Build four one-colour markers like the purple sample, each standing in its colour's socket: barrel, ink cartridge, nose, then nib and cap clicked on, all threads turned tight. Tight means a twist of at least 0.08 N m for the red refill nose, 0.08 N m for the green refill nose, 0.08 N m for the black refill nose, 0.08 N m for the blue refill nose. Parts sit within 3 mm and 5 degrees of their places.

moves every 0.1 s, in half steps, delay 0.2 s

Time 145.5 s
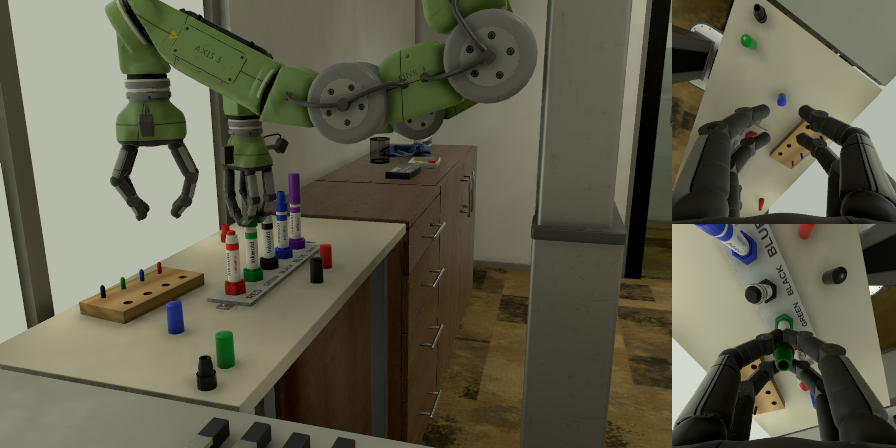C515 R461569522500600500564500423000t519494646i518504647m482504647r482496646e536524530 L437550464500600500402500481032t519523647i518476646m482476646r482524647e507514444

R503500501499612498500
R502500499498612501500r500516492
R502500499500612500500e497512499
R503500501500612500500e500502500
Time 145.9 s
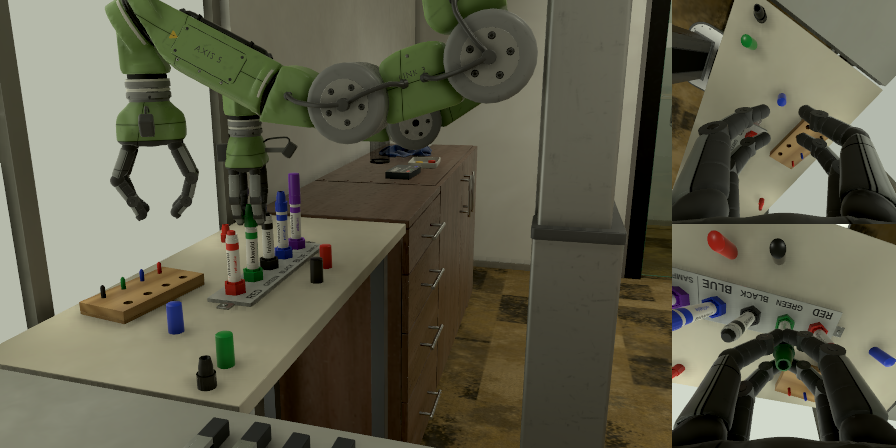C515 R461569522500600500483500401000t519494646i518504647m482505647r482496646e535528530 L437550464500600500402500481032t519523647i518476646m482476646r482524647e507514444

R503498501500614500500e500500500
R504498500500614500500e500500500
R502500499498612501500e500502500
R502500499498612501500e500502500
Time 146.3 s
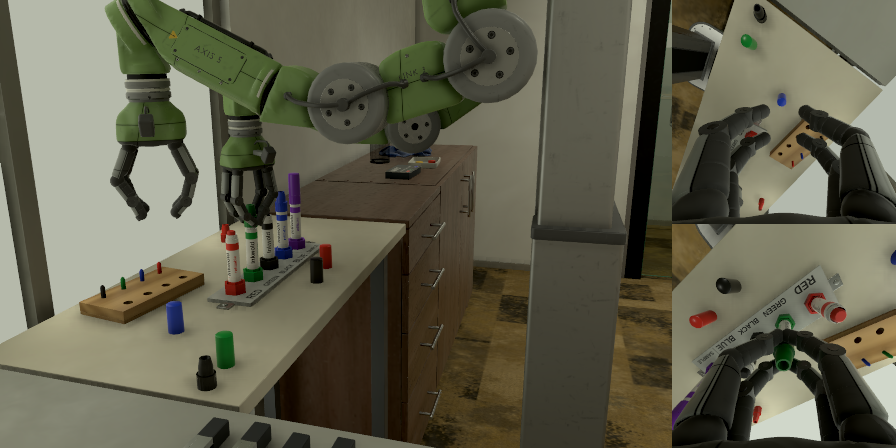C515 R461569522500600500414500449000t519494646i518504647m482505647r482496646e534530530 L437550464500600500402500481032t519523647i518476646m482476646r482524647e507514444

R503498501500612500500
R503500501500612500500
R502500499500586500500
R502498499500542500500
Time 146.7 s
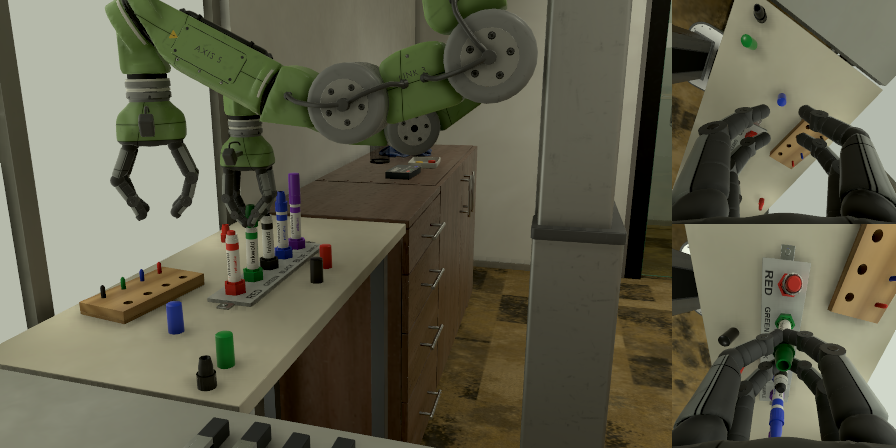C515 R461569522500600500405500530000t519494646i518504647m482506647r482496646e534530530 L437550464500600500402500481032t519523647i518476646m482476646r482524647e507514444

hold
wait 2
Rt500507496i500489494m500487493r500511494
Rt500499499i500501498m500499497r500499498
Rt500493500i500509500m500507499r500491500
